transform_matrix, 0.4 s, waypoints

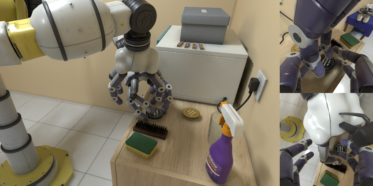R 805 119 99, -13 24 -96, 90 44 -1, 110, tips 29 -68 234, 29 67 234, -29 68 234, -29 -68 234. L 892 127 45, 65 -49 -59, -60 -80 0, 41, tips 29 36 232, 29 -31 231, -29 -47 234, -29 47 234. Camera 1096 -485 501, -36 79 -51, 91 42 1
right matrix: -0.422 0.898 -0.127 0.805 0.864 0.441 0.242 0.119 0.274 -0.008 -0.962 0.099; gripper: 0.110; thumb: 0.029 -0.068 0.234; index: 0.029 0.067 0.234; middle: -0.029 0.068 0.234; ring: -0.029 -0.068 0.234
left matrix: 0.468 -0.604 0.645 0.892 -0.353 -0.797 -0.489 0.127 0.810 0.001 -0.586 0.045; gripper: 0.041; thumb: 0.029 0.036 0.232; index: 0.029 -0.031 0.231; middle: -0.029 -0.047 0.234; ring: -0.029 0.047 0.234

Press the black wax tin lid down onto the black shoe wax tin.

right matrix: -0.422 0.899 -0.120 0.806 0.865 0.439 0.244 0.118 0.272 -0.001 -0.962 0.050
left matrix: 0.468 -0.603 0.645 0.893 -0.353 -0.797 -0.489 0.127 0.810 0.001 -0.587 0.044; gripper: 0.038; thumb: 0.029 0.035 0.232; index: 0.029 -0.029 0.230; middle: -0.029 -0.030 0.230; ring: -0.029 0.030 0.230
